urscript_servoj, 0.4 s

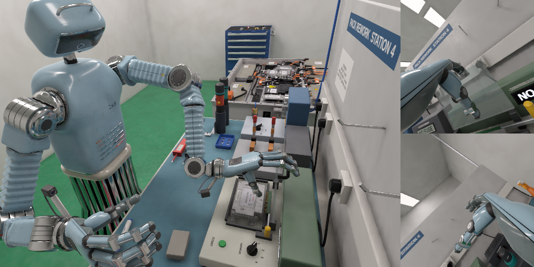R joints -14 25 27 126 78 -12 44, 452 -364 342, 66 74 14, 68 -67 31, 108, tips 16 23 126, 25 155 127, 7 155 127, -11 156 122, -28 156 103. L joints 98 10 -128 77 -164 85 -33, 684 -31 173, 68 5 -73, -72 -15 -68, 108, tips 17 -23 126, 24 -155 127, 6 -156 127, -12 -157 122, -28 -156 103. Torso joints 467. Camera 668 -607 681, -30 81 -51, 95 31 -7
servoj([-0.2427, 0.4380, 0.4763, 2.2047, 1.3574, -0.2163, 0.7686]) # right
rq_move(0) # right
set_thumb([0.016, 0.023, 0.126]) # right
set_index([0.025, 0.155, 0.127]) # right
set_middle([0.007, 0.155, 0.127]) # right
set_ring([-0.011, 0.156, 0.122]) # right
set_little([-0.028, 0.156, 0.103]) # right
servoj([1.7067, 0.1775, -2.2339, 1.3364, -2.8683, 1.4870, -0.5846]) # left
rq_move(0) # left
set_thumb([0.017, -0.023, 0.126]) # left
set_index([0.024, -0.155, 0.127]) # left
set_middle([0.006, -0.156, 0.127]) # left
set_ring([-0.012, -0.157, 0.122]) # left
set_little([-0.028, -0.156, 0.103]) # left
set_torso([0.467])

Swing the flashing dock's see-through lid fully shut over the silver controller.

servoj([-0.2435, 0.4388, 0.4757, 2.2049, 1.3590, -0.2151, 0.7674]) # right
servoj([1.7352, 0.1973, -2.2265, 1.4709, -2.8533, 1.5766, -0.5685]) # left
set_thumb([0.016, -0.023, 0.127]) # left
set_index([0.025, -0.156, 0.127]) # left
set_ring([-0.012, -0.156, 0.122]) # left
